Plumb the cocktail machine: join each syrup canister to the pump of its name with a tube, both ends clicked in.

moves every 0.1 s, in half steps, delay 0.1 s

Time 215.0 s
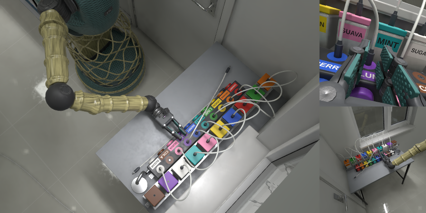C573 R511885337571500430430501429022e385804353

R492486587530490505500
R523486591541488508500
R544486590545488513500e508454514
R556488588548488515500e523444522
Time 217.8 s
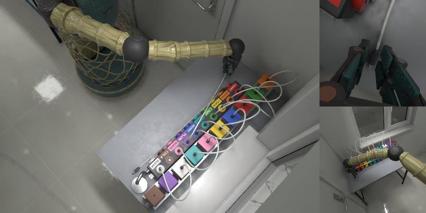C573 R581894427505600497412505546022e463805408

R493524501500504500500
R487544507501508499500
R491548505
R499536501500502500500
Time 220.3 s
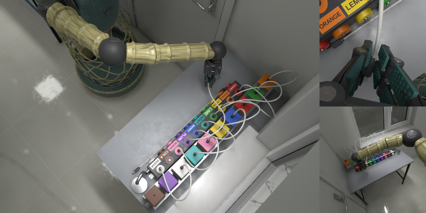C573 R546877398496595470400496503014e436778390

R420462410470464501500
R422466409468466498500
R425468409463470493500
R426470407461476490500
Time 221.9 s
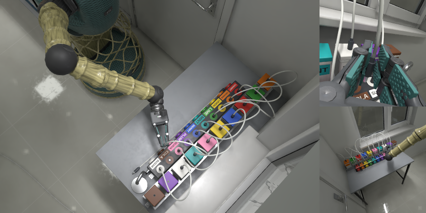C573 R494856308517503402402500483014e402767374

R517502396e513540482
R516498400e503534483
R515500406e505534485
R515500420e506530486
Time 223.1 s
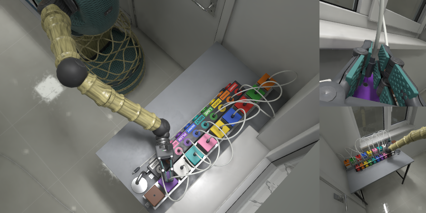C573 R499857278516500401401500484014e405779369

R503498503
hold
hold
hold
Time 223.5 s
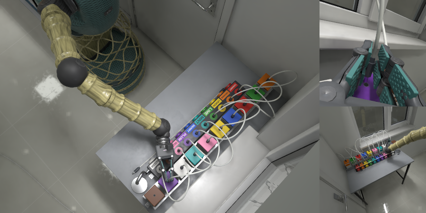C573 R499857278516500401401500484014e405779369

R496504498
R493510498497500500500
R494514500
R497516500
R500518500501500499500
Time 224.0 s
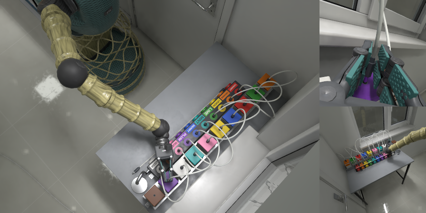C573 R498859278516499401401500484014e405780368

R500520500503500500500
R500530500504500502500
R501538499507500502500
R500536500
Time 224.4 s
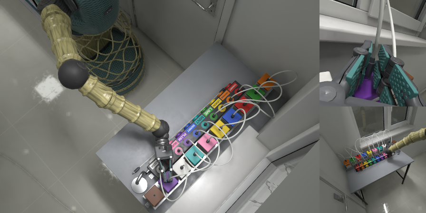C573 R498862278516499401401500484014e406782367

R501544499
R501544499
R500532500
R500516500506500503500
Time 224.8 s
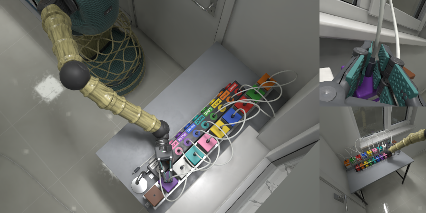C573 R498863278516498401401500484014e406784367

R500500500503500500500
R501496501
R501496501501498501500
hold
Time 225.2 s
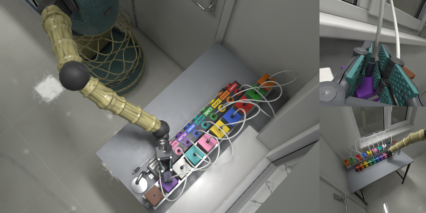C573 R498863277516499401401500484014e405783367

R501496501500500500500
Re504494504
hold
R500496503
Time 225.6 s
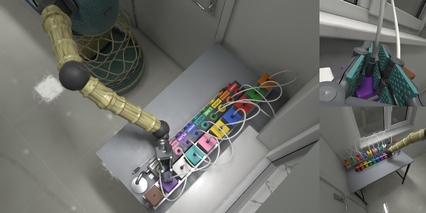C573 R498863277516499401401500484014e406782368

R500498503
hold
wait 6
R500498503500500500510
R500498503500500500508
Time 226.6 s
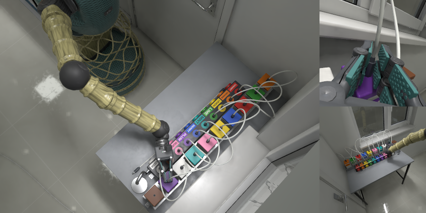C573 R498863277516499401401500484014e406782368

R500496503
hold
hold
hold
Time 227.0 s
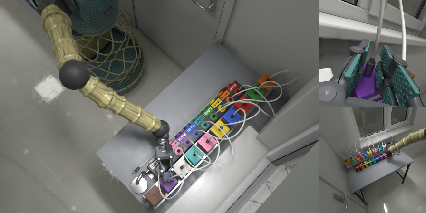C573 R498862278516499401401500484022e406782368

R500500503
R498500516
R495498535
R490498562
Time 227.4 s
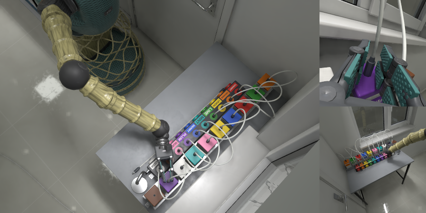C573 R498863280516499401401500484022e405781368

R488498586
R487498597
R484500600e504468518
R483500584504498510500
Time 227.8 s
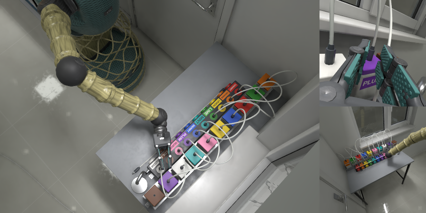C573 R495863298516499401401500484022e405774371

R487500559509496524500
R482504539514494539500
R474510528520490547500
R467510517526488547500
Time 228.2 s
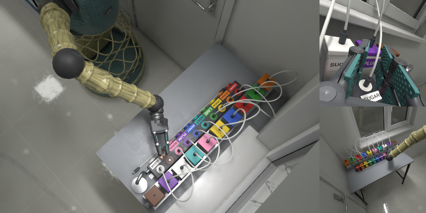C573 R491864310519511402404481479022e401765375

R462512506527488546500e460446522
R462514498528484545500e460450522
R465516492530482543500
R464516488533480541500
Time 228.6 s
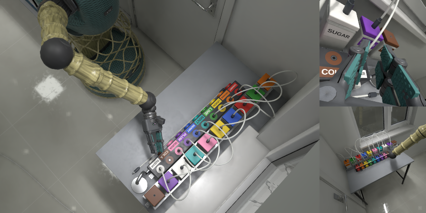C573 R483867311521536409418456463022e392754380

R465518486534478539500
R466520485533474538500
R469520485533470535500
R472518485529470528500
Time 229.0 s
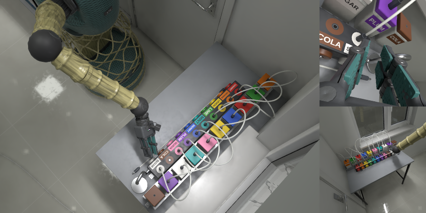C573 R476871307522562425441447439022e387747383

R476514487523472522500e522474532
R479514490519474520500e539476538
R483510491516476517500e512492513
R483512491515476516500e461516471
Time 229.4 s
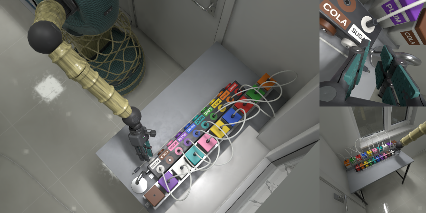C573 R471874304524577441465451421022e390743388

R482514487517474515500
R481518488517472515500
R482520490516468517500
R482520490515462519500
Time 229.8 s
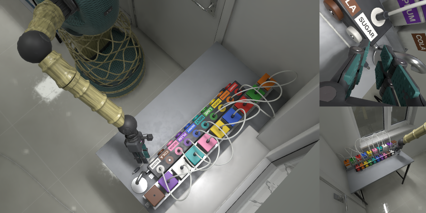C573 R467878302525586456486458410022e371754374

R478524485516456520500
R476530484516452520500
R478534485516450520500
R482534490514450520500
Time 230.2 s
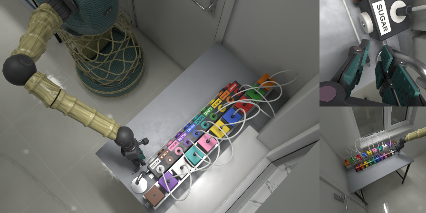C573 R463884299522594474522470407022e356772361

R487536493509450521500
R490538495506450521500
R494534497507454519500
R497526500504464516500
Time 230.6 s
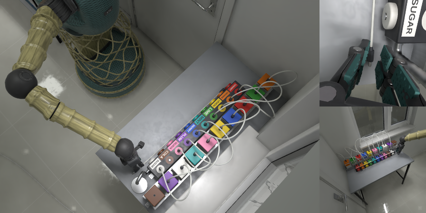C573 R460892297513598488558483420022e358783356

R499516501501478510500e521510496
hold
hold
R501498501500500500500
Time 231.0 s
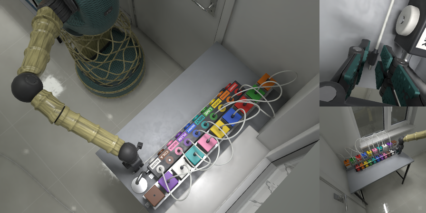C573 R459895297509599491569488428022e360785356

hold
hold
R503512497
R510530490
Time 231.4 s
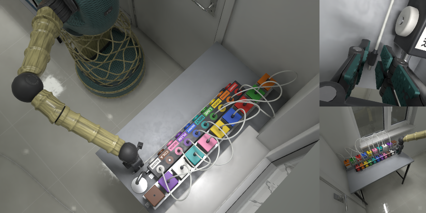C573 R460895297509599491569488429022e361785356

R512540489
R507538493
R501524499
R501512501
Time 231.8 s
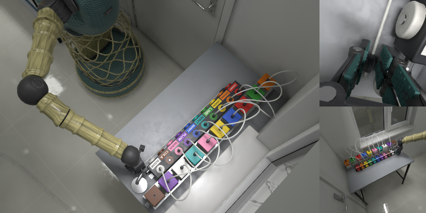C573 R461903295508599492569488428022e364790354

hold
hold
R501498501499502501478
hold
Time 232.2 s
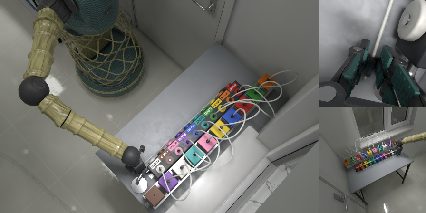C573 R461904295508599491569488428021e365790354

R501498501500500500500
hold
hold
hold
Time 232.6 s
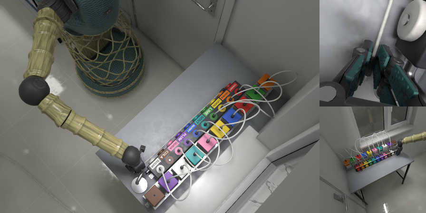C573 R461904295508599491568488428014e365790354

R500480506
R498460510499502499500
R494444522499512490500
R486440535498524480500e434450518
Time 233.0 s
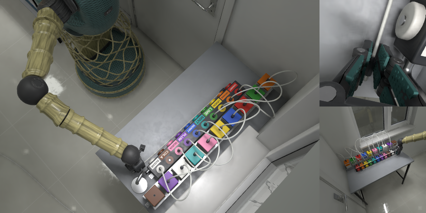C573 R461897297511599490565485426014e361786355

R482444548497530470500
R480450557497534465500
R478462562498534463500
R478466564501532460500
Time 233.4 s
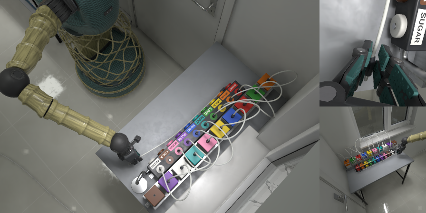C573 R457888306529594483544472415014e341776361

R478470567504528458500
R480472566507526458500e427468533
R484480556507522466500e455464531
R490486545505516473500e479462528
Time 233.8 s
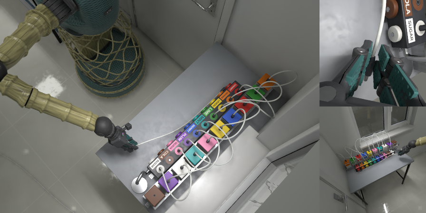C573 R452881321553581477513465407014e326768367

R489488538506514478500e475478521
R488488536506514478500e445520506
R488490536508512479500e407574489
R491492534508512479500e393608483
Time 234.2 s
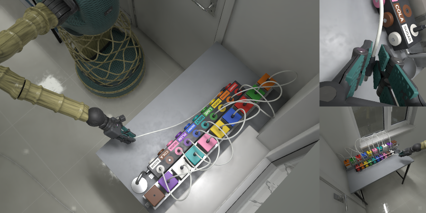C573 R450879328563574474500467405014e314772369

R491492531506512478500e400618487
R492490532505512479500e408622493
R492486538506512478500e414632499
R490488542509514475500e415638506
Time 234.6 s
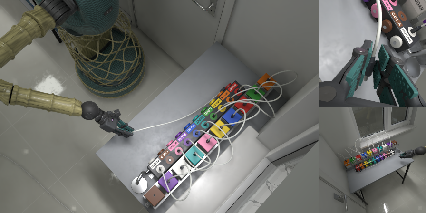C573 R448878335571565472487473405014e294798367

R490488542509514472500
R491488552511516468500
R491488563512522464500
R494488563514522462500
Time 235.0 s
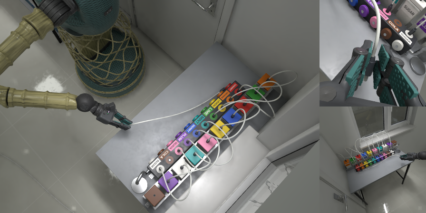C573 R445875348581548466468488406014e280826371

R501490551512518469500
R515494522505516476500
R531500487496516482500
R543504464492516483500e581418454
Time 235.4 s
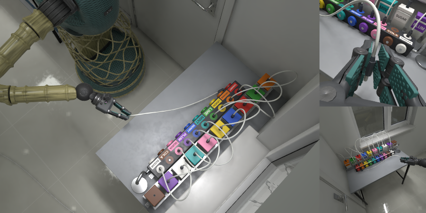C573 R447874353584535458456499410014e283825369

R552502453491516484500e602418451
R558502448491516484500e606438452
R562502444489516486500
R570506434488518484500
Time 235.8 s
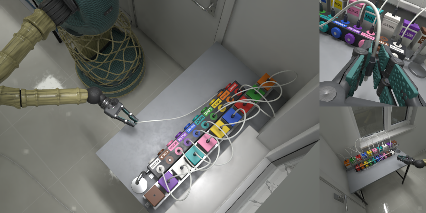C573 R458875343582523447446498416014e305811359

R579506423486520483500
R589506416486522480500
R593506412486524480500
R594506411489520486500
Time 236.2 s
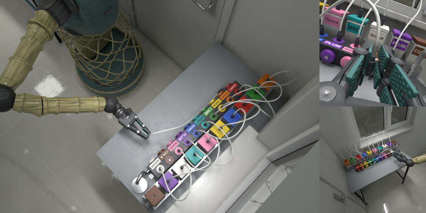C573 R476876327576506435435499424014e334810350

R594508411
R581506420499504499500
R563504435
R538500459
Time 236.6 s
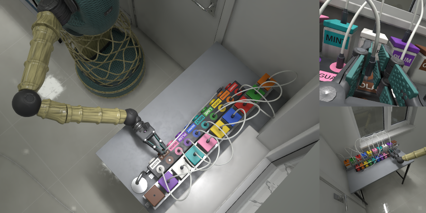C573 R495878309571500430430500429014e355812348

R516500482
hold
hold
hold
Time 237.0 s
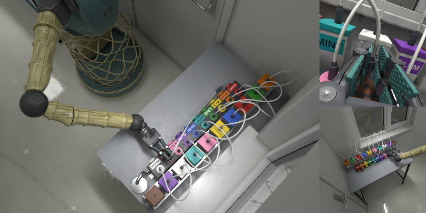C573 R499878306571500430430500429014e357812348

hold
R497498500
hold
R499498499
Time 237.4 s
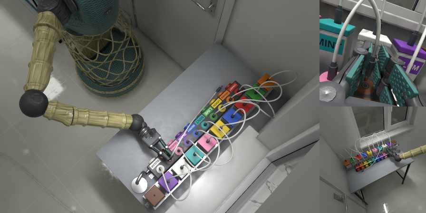C573 R498878305571500430430500429014e356812348

R500498500
hold
hold
R500504500499500499500
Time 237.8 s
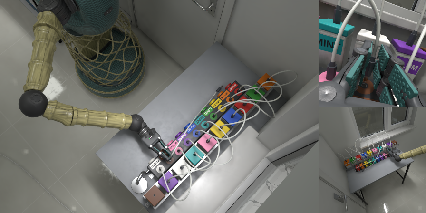C573 R498878305571500430430500429014e356812348

R499512499
R499518499500500497500
R500518500
R500518503
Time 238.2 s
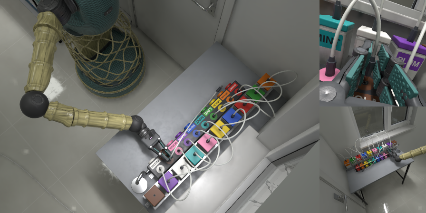C573 R498881305571499430430501429014e357814348

R500520503501500501500e511500500
R501524501e511500500
R501532501504500504500e510508499
R501538499
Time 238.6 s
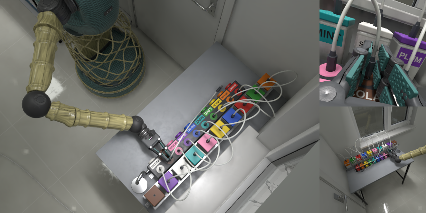C573 R498884305571499429429500429014e359815348

R501540499505498506500
R501544499
hold
R500522500506500503500
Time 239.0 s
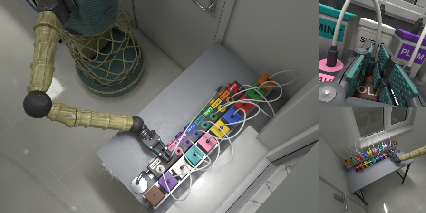C573 R498885305571498430430500429014e360816348

R500504500503500500500
R499496501
R499494501
R500494503500500500500
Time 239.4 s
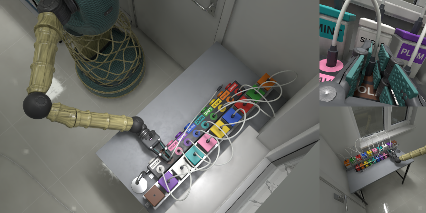C573 R498885305571499430430500429014e359816348

hold
R500498503
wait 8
R500498503500500500510
R500496503500500500508
R499494501
hold
hold
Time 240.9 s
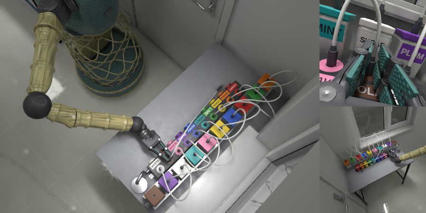C573 R498885305571499430430500429014e359816348

hold
R500500503
hold
hold
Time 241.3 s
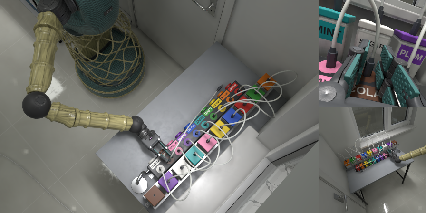C573 R498885305571499430430500429022e358816348

hold
R496498507
R482500519
R468500533
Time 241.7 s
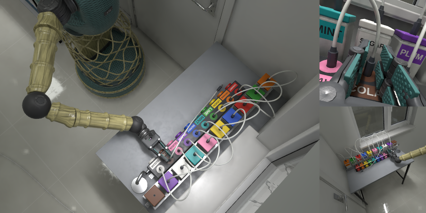C573 R497885306571499430430500429022e357815348

R452498548
R450496564506498500500
R470492576520496501500
R498486585532494502500
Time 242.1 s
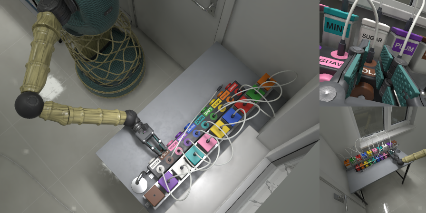C573 R487885317571501430430503429022e347814348

R527484587542492504500
R544486585548492507500
R553488582551492510500e537440510
R559488579551494513500
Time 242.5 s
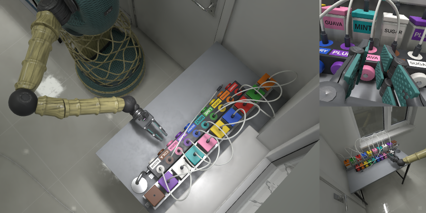C573 R493882335574525438433523429022e349805350

R562490577550496516500
R562490574550500518500
R563492573549504523500
R563494573546508523500
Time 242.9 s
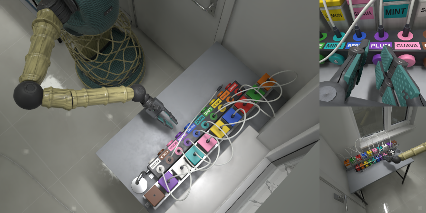C573 R507880353569557455429540442022e365789354

R563496570543512522500
R560496564542518524500
R563496564539524524500
R566498567536530524500
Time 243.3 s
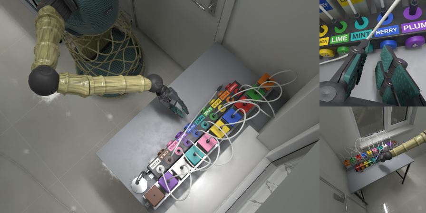C573 R519879365555577467418543462022e387775364

R567500566532536522500
R566502564529540519500
R566504564525542515500
R568506563521544513500
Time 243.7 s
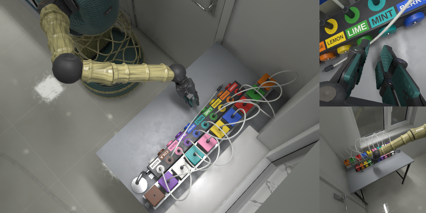C573 R534879379535590474406535495022e410774374

R569508561521546510500
R572512559518548508500
R572518556517550503500
R571526554516550502500
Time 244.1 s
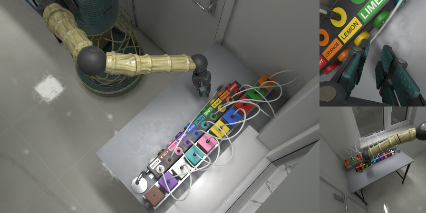C573 R549881392520596478409526532022e431779385

R568538549514548498500
R561546541513546496500
R543548525511540495500
R527542511509530495500
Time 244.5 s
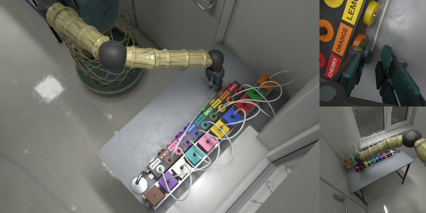C573 R563890402514598483427521565022e446789393

R510522502504516496500
R500508500
hold
hold
